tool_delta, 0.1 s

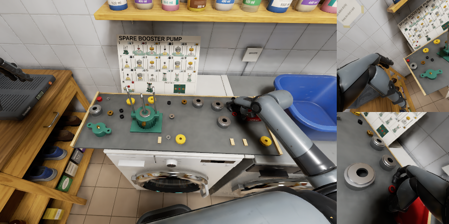R 335 575 443, 0 100 0, -38 0 92, 19, tips 18 22 108, 26 71 109, 6 44 75, -13 40 67. L -433 276 293, 0 100 0, 4 0 -100, 96, tips 17 13 122, 29 -106 123, 6 -107 125, -18 -107 121. Base. Head -12 52. Camera 586, 0 78 62, 100 0 0

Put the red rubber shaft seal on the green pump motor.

R500500500500500500493t500505500i500495500m500500500r500500500 L500500500t500500500i500500500m500500500r500500500 B500500500
